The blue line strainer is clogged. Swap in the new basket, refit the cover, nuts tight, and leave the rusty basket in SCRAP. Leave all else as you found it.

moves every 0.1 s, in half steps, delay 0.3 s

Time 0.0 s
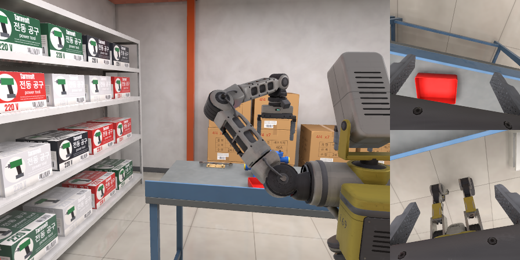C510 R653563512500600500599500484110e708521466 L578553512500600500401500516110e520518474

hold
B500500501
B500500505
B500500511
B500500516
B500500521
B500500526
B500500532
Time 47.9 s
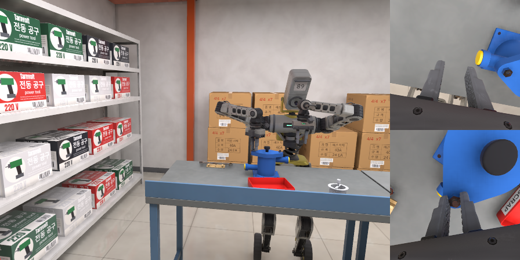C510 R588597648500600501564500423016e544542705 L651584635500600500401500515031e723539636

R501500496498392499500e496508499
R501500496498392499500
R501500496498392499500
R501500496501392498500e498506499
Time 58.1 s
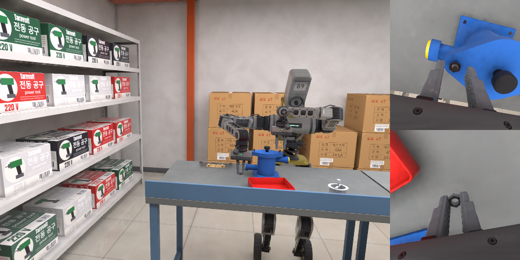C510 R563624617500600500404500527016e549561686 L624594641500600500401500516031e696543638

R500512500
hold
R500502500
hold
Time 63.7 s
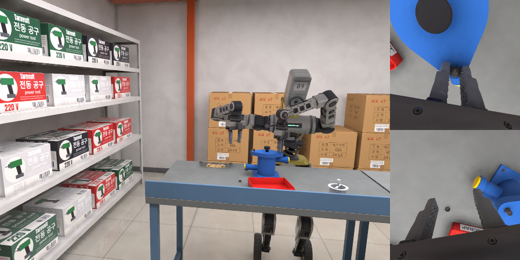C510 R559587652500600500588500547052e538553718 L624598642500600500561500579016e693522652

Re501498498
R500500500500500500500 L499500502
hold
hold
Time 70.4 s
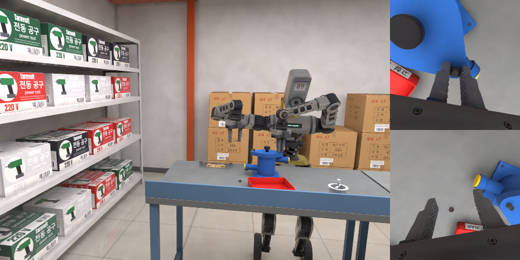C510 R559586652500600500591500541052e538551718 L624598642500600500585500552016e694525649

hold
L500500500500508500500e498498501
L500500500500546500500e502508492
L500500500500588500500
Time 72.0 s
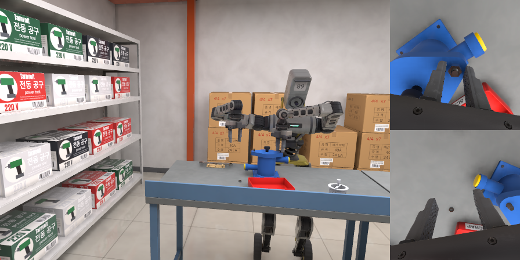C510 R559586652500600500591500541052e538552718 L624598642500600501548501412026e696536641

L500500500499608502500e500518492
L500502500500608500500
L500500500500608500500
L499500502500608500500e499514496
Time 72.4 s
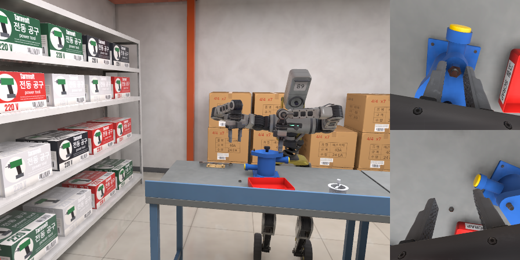C510 R559586652500600500591500541052e538551718 L624598642500600500469500405026e696541639

L500500500500608500500
L500500500500608500500
L500500500499606502500e499514496
L500500500499606502500
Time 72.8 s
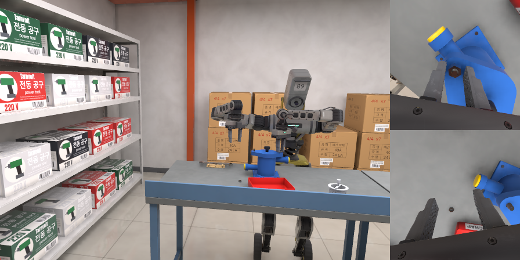C510 R559586652500600500591500541052e538551718 L624598642500600500409500459026e696545637

L500500500500608500500e499510498
L500500500500606500500
L500500500500594500500
L500500500500576500500
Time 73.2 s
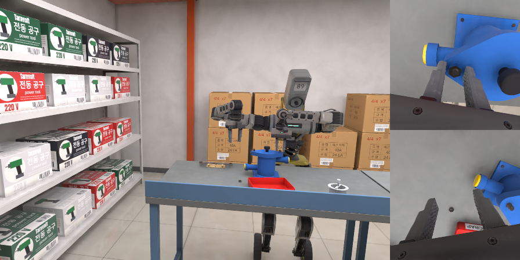C510 R559586652500600500591500541052e538552718 L624598642500600500408500539026e696549636

L500500500499544502500
L500500500499516502500
L500500500500502500500
L500500500500500500474
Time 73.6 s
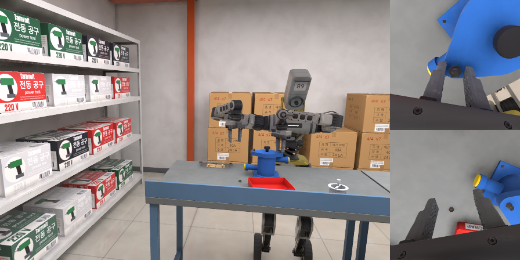C510 R559586652500600500591500541052e538551718 L624598642500600500455500589026e695552636

hold
hold
hold
hold
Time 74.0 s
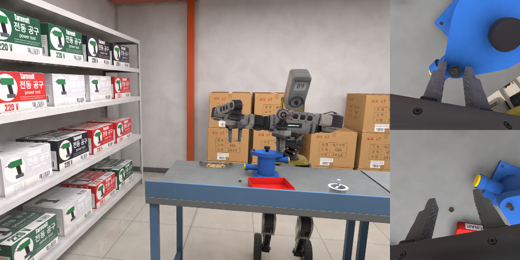C510 R559586652500600500591500541052e538551718 L624598642500600500462500592017e696552635

hold
L500500500500454500500e499486504
L500500500501408498500
L500500500501394498500
L500500500500392500500e503484503
L500500500500392500500
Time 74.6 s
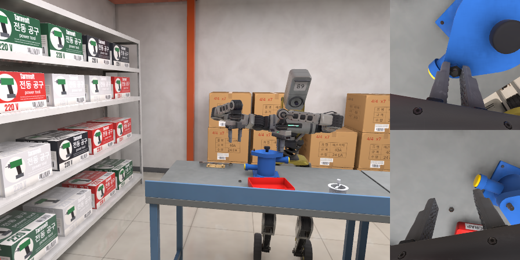C510 R559586652500600500591500541052e538552718 L624598642500600500449500586016e696551636

L500500500500392500500
L500500500500392500500e503482505
L500500500501392498500
L500500500501394498500
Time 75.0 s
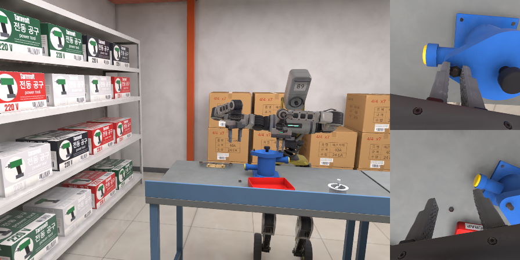C510 R559586652500600500591500541052e538551718 L624598642500600500402500521016e696548636

L500500500500394500500e500480506
L500500500500392500500
L500500500500392500500e502480509
L500500500500392500500
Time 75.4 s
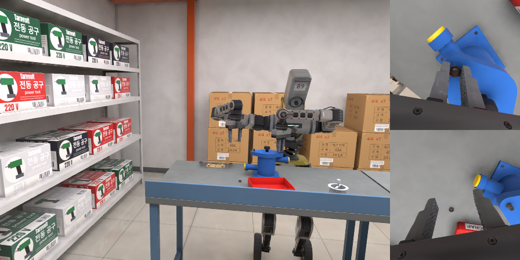C510 R559586652500600500591500541052e538551718 L624598642500600500418500443016e696545638

L500500500500392500500e499478510
L500500500500392500500
L500500500500394500500e499478510
L500500500502394501500
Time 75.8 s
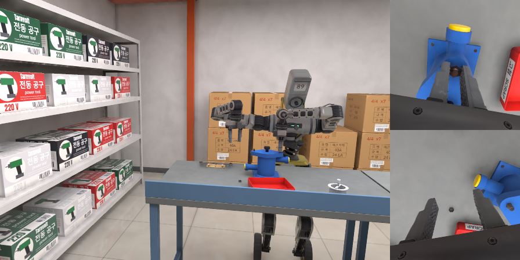C510 R559586652500600500591500541052e538552718 L624598642500600500486500401016e696540639

L500500500502392501500e498476514
L500500500500392500500
L500500500500392500500e495474517
L500500500500392500500
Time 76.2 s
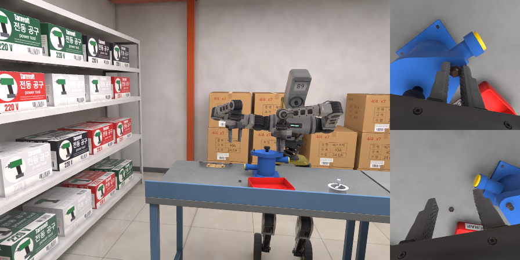C510 R559586652500600500591500541052e538551718 L624598642500600500563500422016e696535641

L500500500500394500500e494474519
L500500500500394500500
L500500500500394500500e491474522
L500500500500406500500
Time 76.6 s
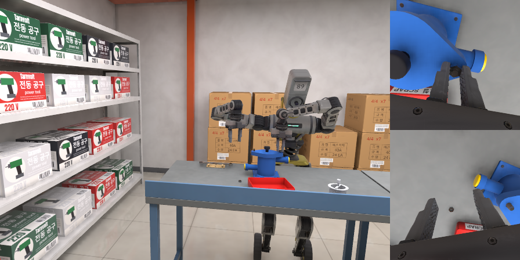C510 R559586652500600500591500541052e538552718 L624598642500600500600500494016e695530645

L500500500500424500510
L500500500500456500500
L500500500500484500500
hold
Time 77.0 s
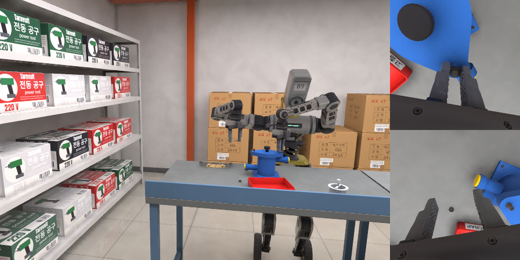C510 R559586652500600500591500541052e538552718 L624597642500600500575500566016e694524650

L500500500500508500500
L500500500500548500500e502508492
L500500500500588500500
L501500498500604500500e507524477
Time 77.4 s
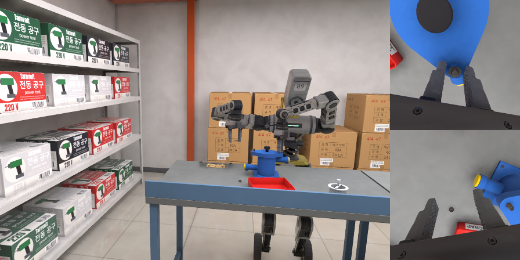C510 R559586652500600500591500541052e538552718 L624598642500600500560500580026e693523651

L501500498500606500500
L500500500500608500500
L500500500500608500500e503524482
L500500500500606500500
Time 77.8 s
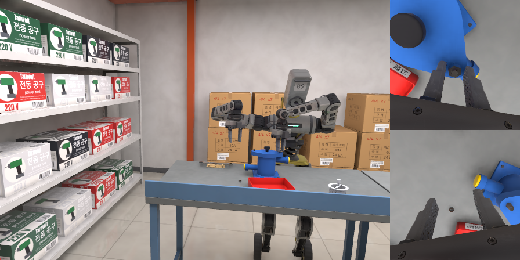C510 R559586652500600500591500541052e538551718 L624598642500600500593500536026e695527648

L499500502500606500500
L500500500500608500500e502522488
L500500500500608500500
L500500500500608500500
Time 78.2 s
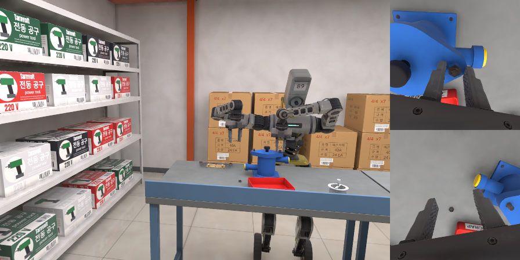C510 R559586652500600500591500541052e538551718 L624597642500600500590500456026e696532643

L500500500499606502500e501520490
L500500500499606502500
L500500500498608499500
L500502500498608499500e497516495
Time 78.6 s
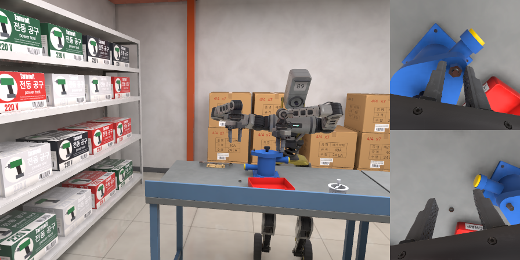C510 R559586652500600500591500541052e538551718 L624597642500600501529500404026e696538640

L500502500500608500500
L500500500500608500500
L500500500500606500500e497514495
L500500500500606500500
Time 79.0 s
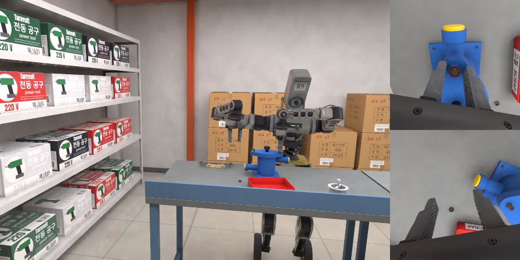C510 R559586652500600500591500541052e538552718 L624598642500600500450500414026e696542638

L499500502500608500500
L500500500500608500500e499516496
L500500500500608500500
L498500499499608502500e499510498
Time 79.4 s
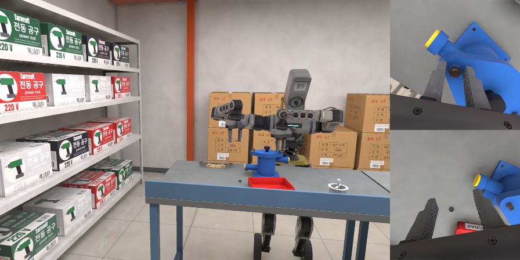C510 R559586652500600500591500541052e538551718 L624597642500600500402500478026e696546637

L500500500500606500500
L500500500500594500500
L500500500500576500500
L500500500500544500500
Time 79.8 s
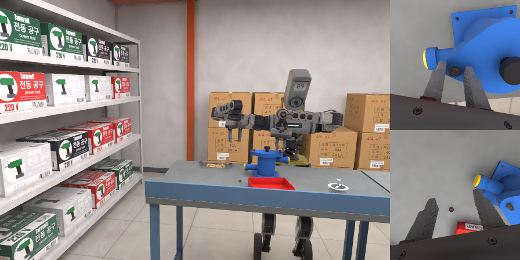C510 R559586652500600500591500541052e538551718 L624597642500600500418500557026e696550636

L500500500
L500500500500502500500
L500500500500500500474
hold
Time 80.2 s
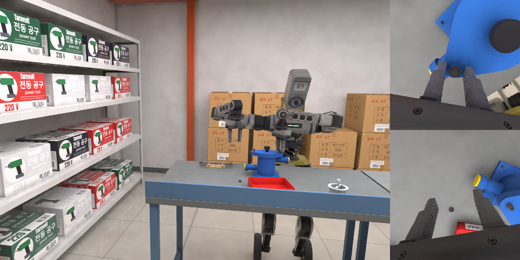C510 R559586652500600500591500541052e538552718 L624597642500600500461500592026e695552636

L500500500
hold
hold
hold
